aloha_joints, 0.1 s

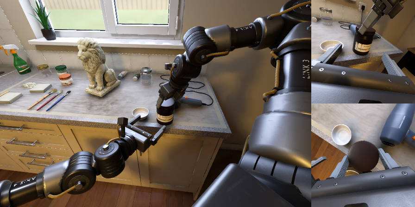R joints -30 123 36 128 -61 0 152, 483 -406 117, 42 0 -91, 0 -100 0, 79. L joints 74 -3 -100 102 8 -36 -106, 443 -286 85, 34 -93 -14, -94 -34 0, 110. Torso joints 676. Camera 119 -55 477, 63 -50 -59, -62 -78 0
[1.284, -0.044, -1.738, 1.781, 0.142, -0.622, -1.855, 1.00, -0.528, 2.143, 0.627, 2.235, -1.058, 0.005, 2.658, 0.72, 0.676]

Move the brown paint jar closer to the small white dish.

[1.284, -0.044, -1.738, 1.780, 0.142, -0.621, -1.855, 1.00, -0.531, 2.143, 0.626, 2.235, -1.056, 0.005, 2.657, 0.85, 0.676]
